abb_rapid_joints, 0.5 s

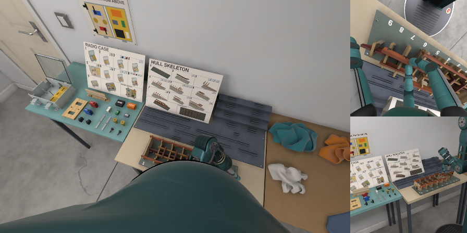R joints 14 -6 117 -42 -105 -109, 305 -128 907, -5 1 -100, 16 99 0, 72, tips 0 -112 137, 9 5 154, -8 5 154. Torso joints 785. Base. Camera 98 11 1665, 52 9 -85, 16 -99 0
MoveAbsJ [13.6,-6.3,117.5,-41.9,-105.2,-109.2], vmax, fine, tool0;
g_MoveTo 71.7;
Set_thumb [0.0,-112.4,136.6];
Set_index [8.9,5.1,153.7];
Set_middle [-8.5,4.9,153.9];
Set_torso [784.8];
Set_base [0.0,0.0,0.0];

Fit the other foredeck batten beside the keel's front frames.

MoveAbsJ [13.6,-6.9,113.8,-41.3,-102.0,-106.3], vmax, fine, tool0;
g_MoveTo 57.2;
Set_index [-2.0,-1.8,147.1];
Set_middle [4.9,-2.7,146.1];
